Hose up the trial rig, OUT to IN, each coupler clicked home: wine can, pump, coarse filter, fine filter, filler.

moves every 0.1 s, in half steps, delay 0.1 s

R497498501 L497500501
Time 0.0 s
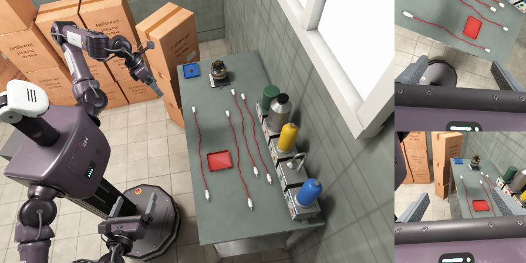C557 R432690316508531595597477499110e361707233 L438692429538592488540472413110e347650475

B503503504
B511511516
B522521531
B531531544
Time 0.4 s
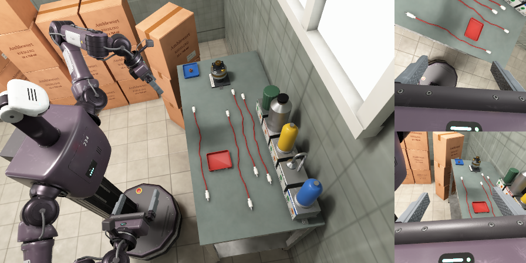C557 R435690320506531595597476502110e366707235 L437691433539591490542472414110e347650477

B537538553
R509502512 B539541557
B539541557
B535537551
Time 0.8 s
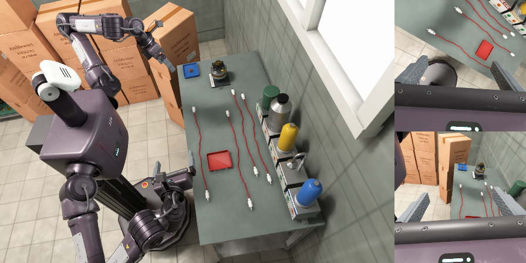C557 R463690353489531594596477518110e404707253 L446693464540592495556472422110e347650489

B529530542
B520520530
B510510516
hold
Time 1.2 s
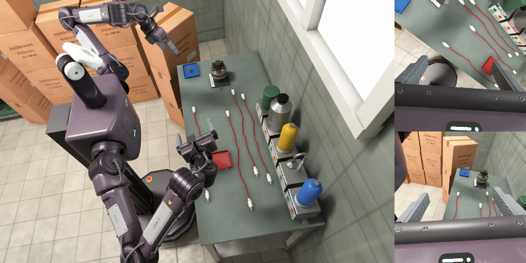C557 R476690378478532592593477530110e432707274 L446693486540592500565471429110e345650500

hold
hold
hold
hold
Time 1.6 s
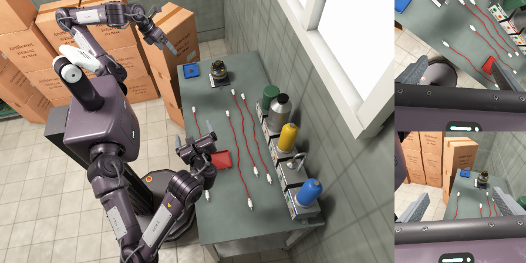C557 R474690375479531593593476529110e433707274 L445692484540591501565472429110e345650501

hold
hold
R494498497
hold
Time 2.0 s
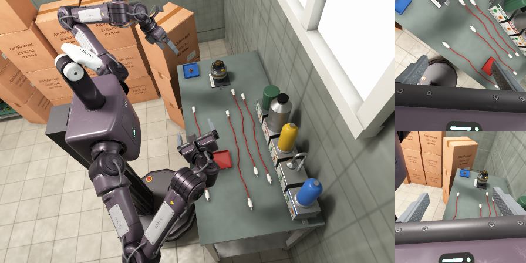C557 R476690377478531592593477530110e434707275 L446692485540592500565472429110e345650501

hold
E490500
E465500
E432500
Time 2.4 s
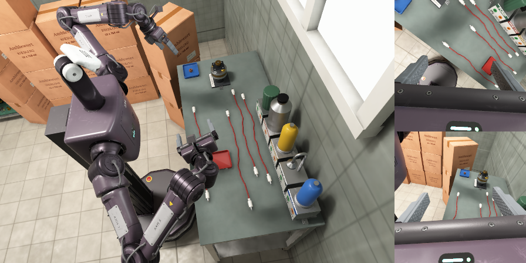C557 R475690376478531593593477529110e434707275 L445692485540592501565472429110e345650501

E404500
E391500
E398499
E424499
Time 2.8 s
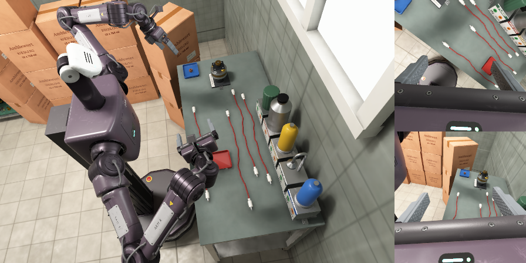C557 R475690376478531593593477529110e434707275 L446692485540592500565472429110e345650501

hold
hold
hold
hold
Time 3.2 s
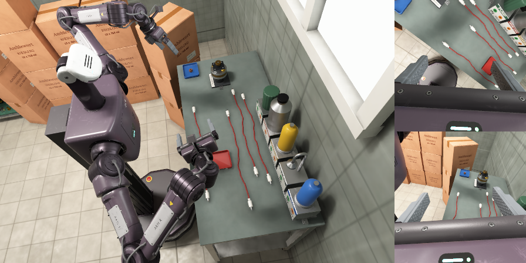C557 R475690376478531593593477529110e434707275 L446692485540592501565472429110e345650501

hold
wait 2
R504510499500508502500 L513506506499504494500
R512524498499516504494 L531512512499508490500
R520538499497524506500 L546520517498512484500
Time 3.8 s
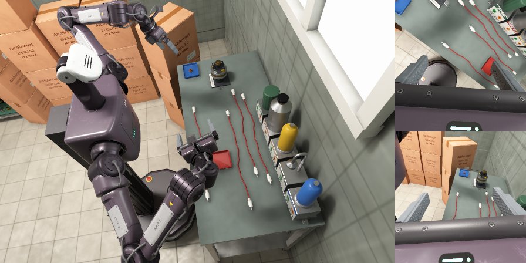C557 R476691376481531593594477527110e432708274 L447693485542591500563471429110e346651502

R527546498497532508489 L558526520497514477500
R529550496497534508500 L566530521497514475500
R529552494497536508485 L570532518499516476500
R529554494497536508500 L575538511501514476500
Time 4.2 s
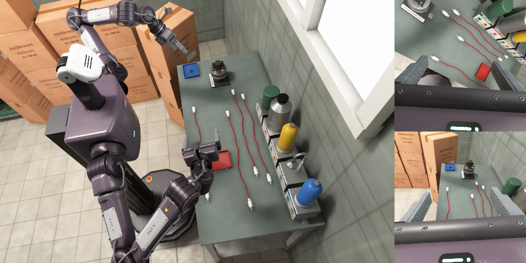C557 R482701375500533595598483506099e424712272 L460699490554584493551461424110e350659510

R529554492497536508496 L576542507501510476500
R532552490497534508500 L573546500501510476500
R530552490497534508495 L570548494503510478500
R527552492497536508500 L566550487505506480500
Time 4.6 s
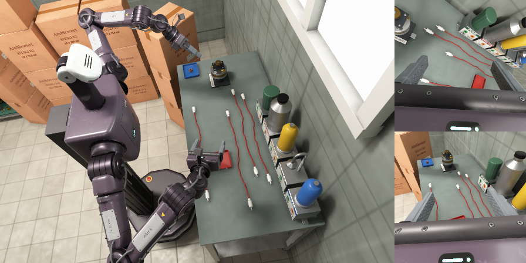C557 R490713374523535591597489480091e416721273 L477708491567573488536454419110e357666517

R527554492497536508496 L565554483506504483500
R528554490497536510500 L560556476506504485500
R530554488497534510496 L557558472506504487500
R528552488497534508500e488526514 L551558465510504487500
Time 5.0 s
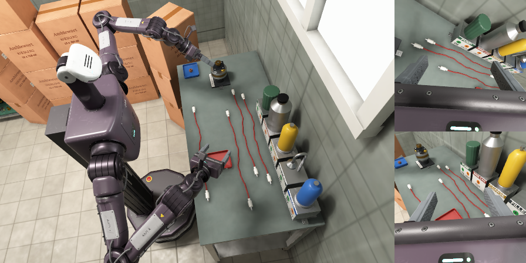C557 R496725372545540580588494454082e411728276 L492720488575565487526453416110e369676524

R528552490497536508496 L544560460512502490500
R528554488497536508500 L538562457513502492500
R526554486497536508495 L533562452513502494500
R526554486497536508500 L527562449515502496500
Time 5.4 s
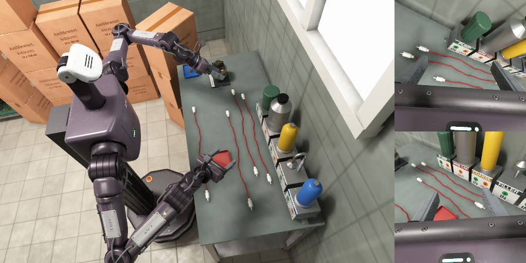C557 R504737370562545565573498432074e408733279 L503734479579560490520458411110e384697526

R526552487497534508496 L522562446519502497500
R526552486497534508500 L514560443520502499500
R526552486497536508496 L508560443520502499477
R524552487497536508500 L502560442524502499500
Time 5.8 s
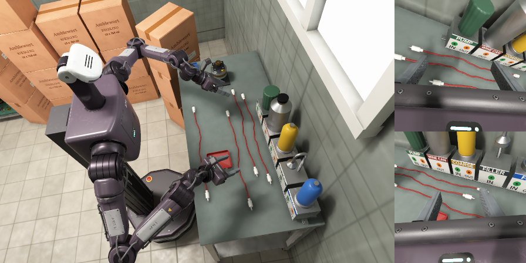C557 R510750367573550546552501415065e407739283 L508749467580559497518470406110e395716522

R522552487497536508496 L494560443526504500460
R522550487497534508500 L489552446526504500460
R520546487497530508500 L488546454524504501460
R516536490497524506500e518510517 L489536464520504501463
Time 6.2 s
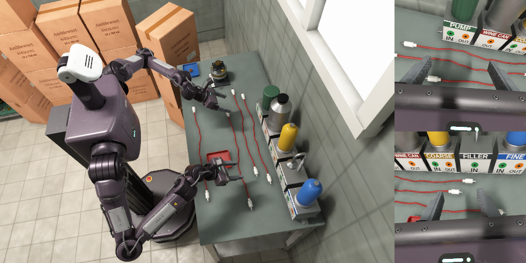C557 R516761364579556523527501404057e408746290 L508762455580559506516489402091e402727515

R509524493497518504500e517506510 L491524477514502500500
R503512494e512502504 L493510489
R498502498500502500497e504502501
R498496500500500498497e504502503
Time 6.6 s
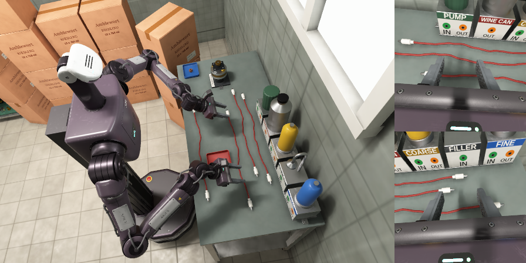C557 R519768363580559512514500401057e411747292 L506768449580559511514500401054e406727514

Re504502503
hold
R498498500500500500497
hold
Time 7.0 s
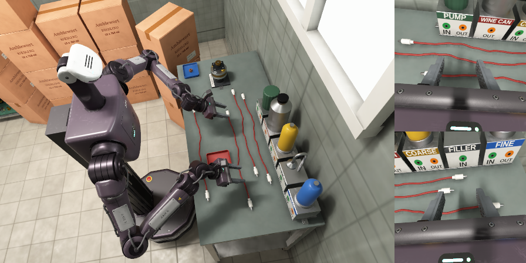C557 R519768362580559511514500401054e412747292 L506768449580559511514500401054e406727514

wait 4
R496498501 L496498499
hold
hold
hold
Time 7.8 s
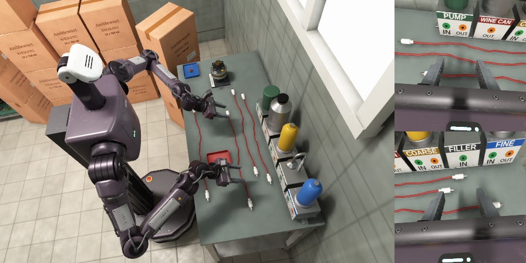C557 R518768363580559511514500401054e411747292 L506768449580559511514500401054e406727514

R501500496500508500500 L499502504500492500500
R503504490502516502497 L501506508500484502497
R504510486502524502500 L500510512498478502500
R504512484502530502500 L500512516496470501500
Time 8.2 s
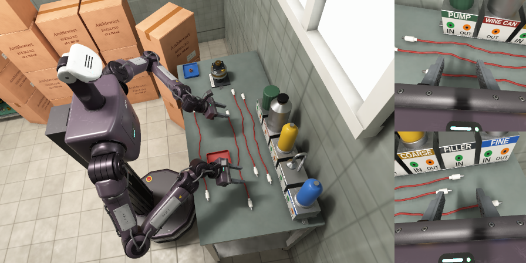C557 R519768361580560505506501400054e413747292 L506769450578559517522499402054e408729512

R504514482503534505500 L500512516495466503500
R504514482503534505496 L500512516497466504496
R504514482501534504500 L500512516498466502500
R504512482501534504500 L499512518498466502500
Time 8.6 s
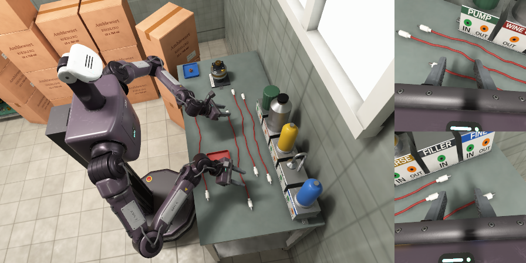C557 R521772357577562486480503402047e426741291 L507772454570562535546497411047e412733507

R502514484503534505500 L499514518495466503500
R502514484504534503496 L498512516495466503495
R502512484502534502500 L496512516497466504500
R500512486501534504500e542494534 L498512516498464502500
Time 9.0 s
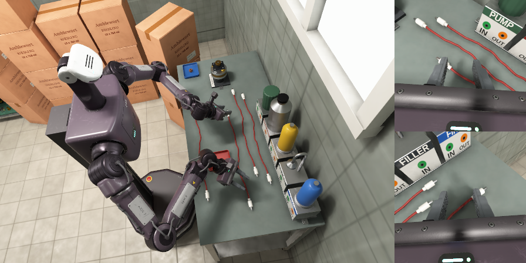C557 R522775353570564468455504411043e439735294 L507775458558565550568496427042e417737501

R500512486503534505500e535500537 L498514516496466501500
R500512488503534505495e527504536 L498514514496466501496
R500512488501534504500 L496512514497466504500
R500514486501534504500 L496512512497466504500
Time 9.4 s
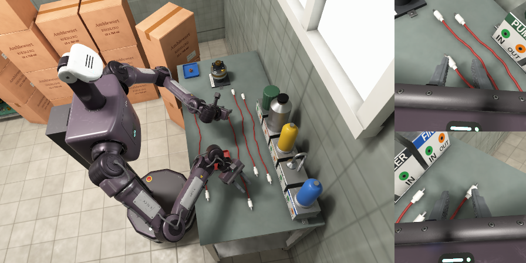C557 R523778350557567452433504426038e447734301 L507778461541567562585496448038e422740494

R502516484504534503500 L496516514496466501500
R503520482504534503500 L498518516496466501500
R503522482503534505500 L499520518497466504500
R504522482503534505500 L500522516495466503500
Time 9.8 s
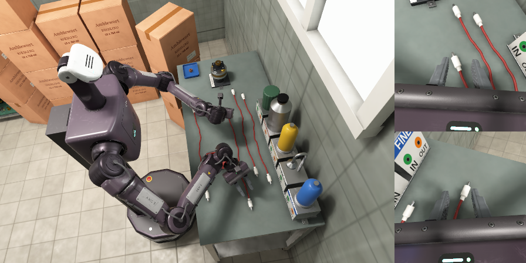C557 R524782347540570441416503446038e451736308 L507782464522570568596497472038e426743487

R504522482501534504500 L498522514496466501500
R502522484501534504500 L498522514498466502500
R502520486504532503500 L498520514498468502500
R500518486504530503500 L496518512496472501500
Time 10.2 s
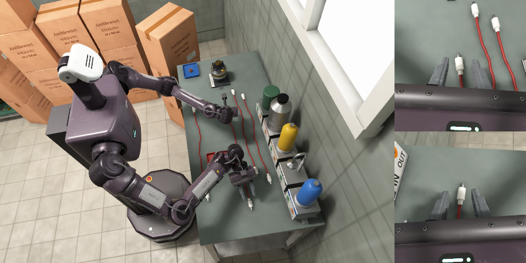C557 R525788343521572434404501471038e453739316 L507788468502572570600499498038e429744480

R499514490502522502500 L497514508496478501500
R499508494500514500500 L497508506498484502500
R498502498500508500500 L497504504
hold
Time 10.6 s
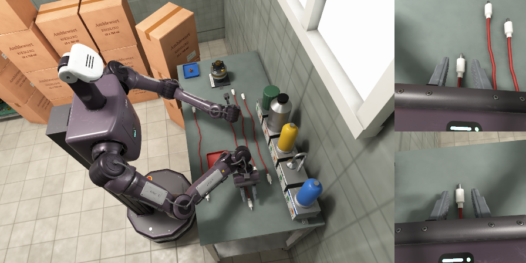C557 R525791341510573432401500486038e454740322 L507791469490573567599500514038e432744475

R498498500
hold
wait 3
L500498502
hold
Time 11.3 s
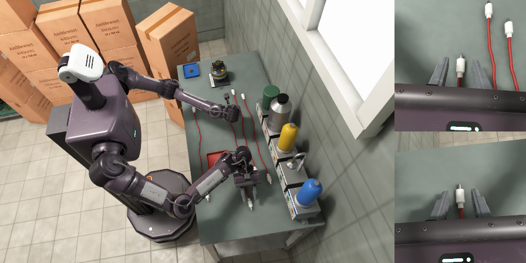C557 R526791341509573432401500486038e454740322 L507791470491573567599500514038e432744475

hold
hold
R498512498 L498512502
R499526496 L497526504500498500500
R499534496 L499534504
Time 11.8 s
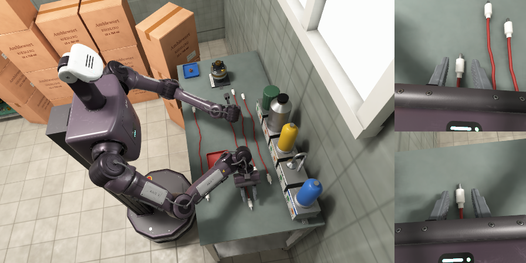C557 R526792340509573432401500486038e454741323 L508792470491573567599500514038e432744474

R501534494 L499536504
R501530496 L499532504
R501524496 L499524504
R498512500 L498512502
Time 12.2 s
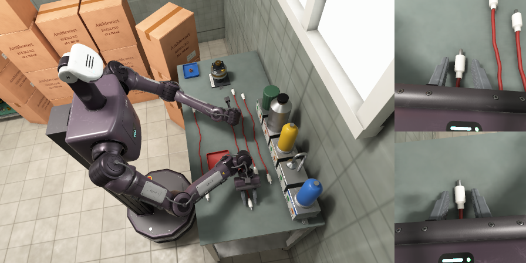C557 R526800339509573432401500486038e452744326 L508800471490573567599500515038e432745472

R498506500
hold
R498506500500502500462 L498504502500500500462
hold
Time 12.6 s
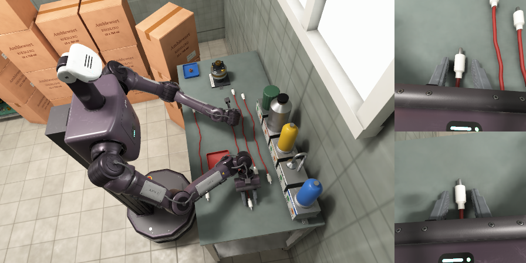C557 R526801339510573432401500486038e452744327 L508801471490573568599500514038e432745471

R498506500502500500500
hold
hold
hold
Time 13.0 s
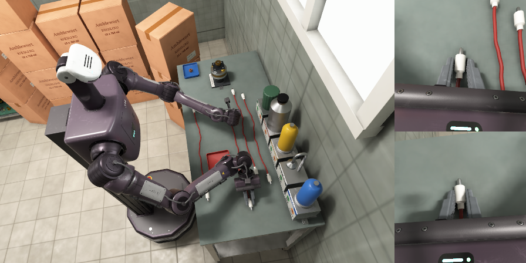C557 R526801339509573432401500486016e452744327 L508801471490573568599500515017e432745471

hold
hold
R498484500500498500500 L500482502500502500500
R500458500500496500500e511484481 L500458502500504500500
R500426500502494500500e518470470 L500428500500506500500
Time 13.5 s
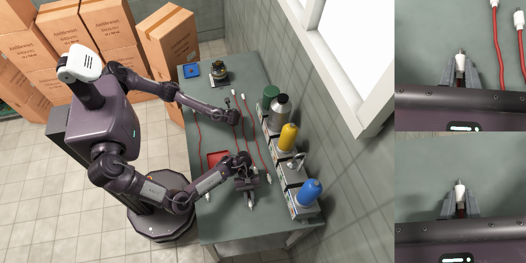C557 R526800339509573432401500486016e452744326 L508800471490573568599500514016e432746472

R495410503500490500500 L498412500500510500500
R499412510500480498500 L500414500500522500500
R504422517500470500500 L506424501500530500500e497486534
R507434525500466500500 L512434502500534500500
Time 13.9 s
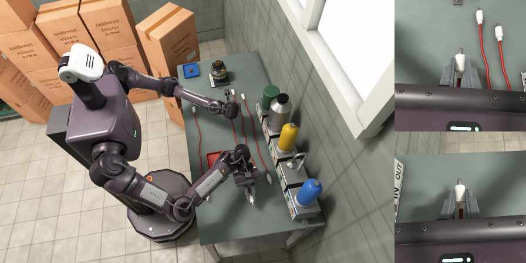C557 R527783341517573434403500476016e455737317 L509783471497573568600500503016e431743479

R509444534500466500500 L514444500500536500500
R511454538498466500500 L514454500500536500500
R508462542498466500500 L514462500500534498500
R508468546500466500500 L516470498500534498500
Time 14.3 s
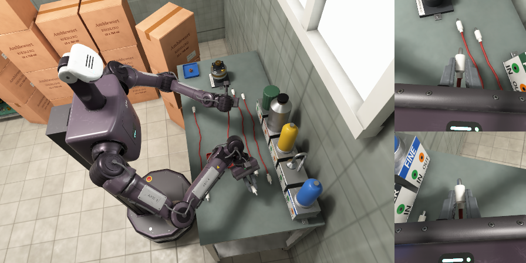C557 R529770347533573440413500451016e455734313 L512770471516573566597500477016e429742485

R507474549502464500500 L516474498500534500500
R508480556500464500500 L517478496500534500500
R509484562500466498500 L519484497500536500500
R511488568500466498500e502512531 L521490497500536500500
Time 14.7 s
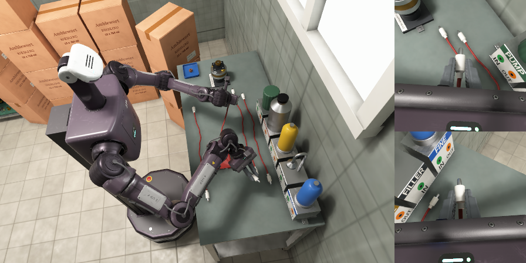C557 R531765358548573451429499430016e455735314 L516764470533573560588500452016e425743488

R510492572500466500500e501516536 L521494497500534498500
R511496576500466500500e496522542 L521498495500534498500
R511502578502464500500e492526545 L523500495500536500500
R511504582502464500500e491526549 L523504495500536500500
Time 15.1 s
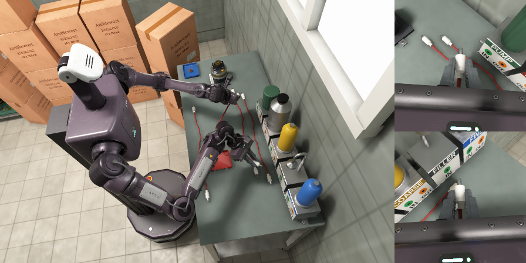C557 R535763375559573465450499414016e455739321 L521763470548573549571500430016e420746489

R510506586500466498500 L523508493500534500500
R509512592500466498500 L525510493500534500500
R511516594500466500500 L527514494500534498500
R511522596500468500500 L525522493500532498500
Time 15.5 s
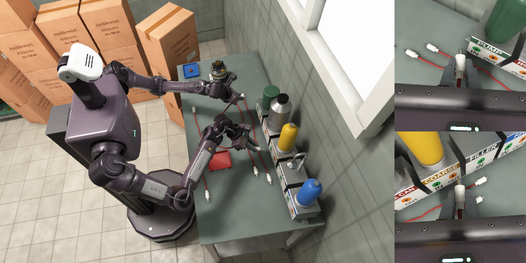C557 R537765394566573483475500403016e453744332 L527765469559573534550500413016e415750485

R510524598502468500500 L525526493500530500500e494518471
R509530596502470500500 L525530493500530500500e500516472
R510536590502472498500 L523534491500528500500
R511542568502478498500 L519540495498522500500
